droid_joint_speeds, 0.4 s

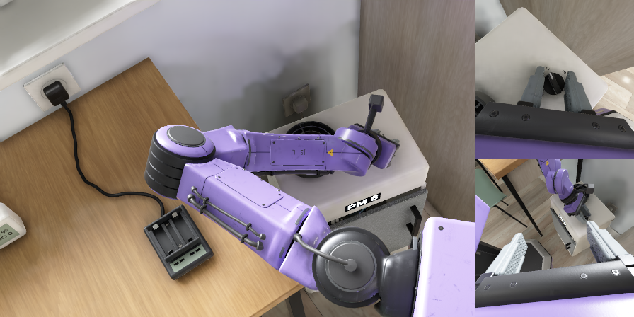R joints 117 50 77 125 126 50 -56, 359 22 870, -12 78 -62, 98 18 4, 94. L joints 105 71 37 128 -149 -39 -98, 462 236 571, 59 -24 -77, -39 -92 -1, 33. Torso joints 501. Camera -180 218 1685, 43 24 -87, 23 -96 -15

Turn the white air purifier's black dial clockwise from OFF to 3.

[0.00, 0.00, 0.00, 0.01, 0.00, 0.00, 0.00, 0.00, 0.68, -0.38, -0.78, -0.23, 0.45, 0.98, -1.16, 1.00, 0.000]
